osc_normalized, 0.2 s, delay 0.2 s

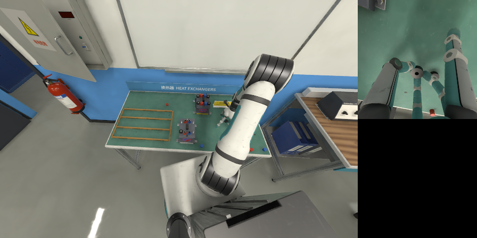R 425 -346 46, 0 0 -100, -81 -59 0, 24, tips 0 -21 146, 96 -31 143, 11 16 146, -11 16 146, -99 -32 141. Base. Camera 12 165 828, 56 -16 -82, -27 -96 0

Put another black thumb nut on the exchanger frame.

[-0.002, 0.012, 0.018, 0.001, 0.002, 0.028, 0.88, 0.000, 0.000, 0.000, 0.000, 0.000, 0.000, -0.004, -0.011, 0.000, -0.002, -0.011, -0.002, -0.022, -0.008, -0.013, 0.000, 0.000, 0.000]
